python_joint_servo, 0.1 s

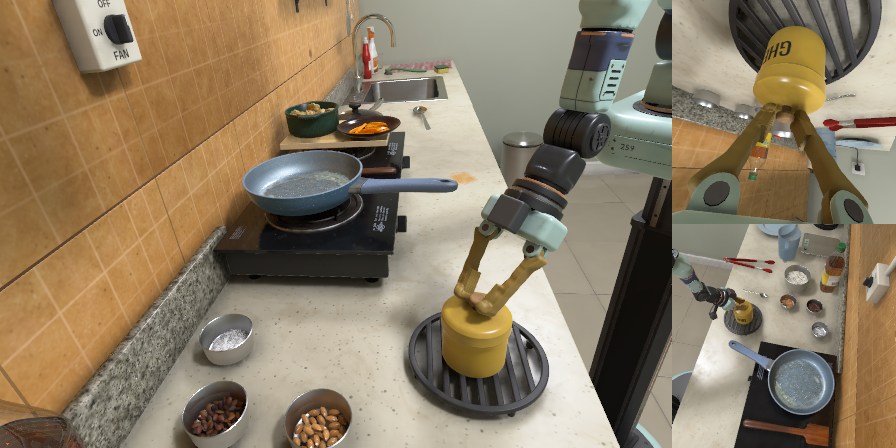R joints 4 51 118 0 -29 0, 458 -28 969, 64 -5 -76, 7 100 0, 19. Torso joints 859. Camera 796 212 1310, -46 -74 -49, -82 57 -10
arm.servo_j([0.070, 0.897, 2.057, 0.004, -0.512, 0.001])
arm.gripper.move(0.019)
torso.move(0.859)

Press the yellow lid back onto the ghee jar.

arm.servo_j([0.069, 0.916, 2.036, 0.007, -0.497, -0.001])
arm.gripper.move(0.000)
